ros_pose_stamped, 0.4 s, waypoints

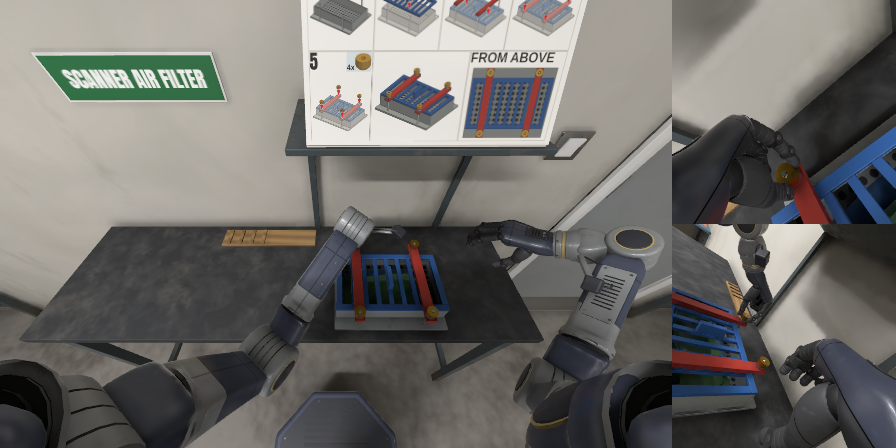R 452 -379 181, 21 31 -93, 53 76 38, 65, tips 15 7 124, 21 86 126, 4 87 125, -12 87 122, -28 89 109. L 544 -66 101, 0 0 -100, -100 9 0, 5, tips 6 -31 126, 27 -57 126, 7 -44 69, -10 -41 62, -22 -40 56. Base. Head 0 49. Camera 110 -4 685, 66 0 -75, 0 -100 0
right_pose: {position: {x: 0.4522, y: -0.3786, z: 0.1814}, orientation: {x: 0.295, y: 0.936, z: 0.184, w: 0.055}}
right_gripper: {position: 0.0645}
right_thumb: {thumb_x: 0.0146, thumb_y: 0.0069, thumb_z: 0.1244}
right_index: {index_x: 0.0207, index_y: 0.0862, index_z: 0.1256}
right_middle: {middle_x: 0.0042, middle_y: 0.0866, middle_z: 0.1252}
right_ring: {ring_x: -0.0125, ring_y: 0.0868, ring_z: 0.1219}
right_little: {little_x: -0.0279, little_y: 0.0891, little_z: 0.1093}
left_pose: {position: {x: 0.5436, y: -0.0657, z: 0.1013}, orientation: {x: 0.674, y: -0.739, z: -0.002, w: 0.000}}
left_gripper: {position: 0.0049}
left_thumb: {thumb_x: 0.0057, thumb_y: -0.0308, thumb_z: 0.1261}
left_index: {index_x: 0.0275, index_y: -0.0573, index_z: 0.1257}
left_middle: {middle_x: 0.0066, middle_y: -0.0442, middle_z: 0.0685}
left_ring: {ring_x: -0.0101, ring_y: -0.0409, ring_z: 0.0624}
left_little: {little_x: -0.0217, little_y: -0.0401, little_z: 0.0561}
base: {forward: 0.0000, left: 0.0000, turn_left: 0.000}
head: {pan: 0.001, tilt: 0.850}

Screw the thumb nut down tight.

right_pose: {position: {x: 0.4533, y: -0.3777, z: 0.1812}, orientation: {x: 0.295, y: 0.936, z: 0.184, w: 0.055}}
right_gripper: {position: 0.0644}
right_thumb: {thumb_x: 0.0145, thumb_y: 0.0064, thumb_z: 0.1243}
right_index: {index_x: 0.0207, index_y: 0.0859, index_z: 0.1256}
right_middle: {middle_x: 0.0043, middle_y: 0.0866, middle_z: 0.1251}
right_ring: {ring_x: -0.0125, ring_y: 0.0866, ring_z: 0.1218}
right_little: {little_x: -0.0279, little_y: 0.0895, little_z: 0.1090}
left_pose: {position: {x: 0.5459, y: -0.0630, z: 0.1003}, orientation: {x: 0.674, y: -0.739, z: -0.001, w: 0.000}}
left_gripper: {position: 0.0127}
left_thumb: {thumb_x: 0.0049, thumb_y: -0.0262, thumb_z: 0.1245}
left_index: {index_x: 0.0256, index_y: -0.0662, index_z: 0.1255}
left_middle: {middle_x: 0.0065, middle_y: -0.0444, middle_z: 0.0679}
left_ring: {ring_x: -0.0102, ring_y: -0.0413, ring_z: 0.0620}
left_little: {little_x: -0.0214, little_y: -0.0402, little_z: 0.0561}
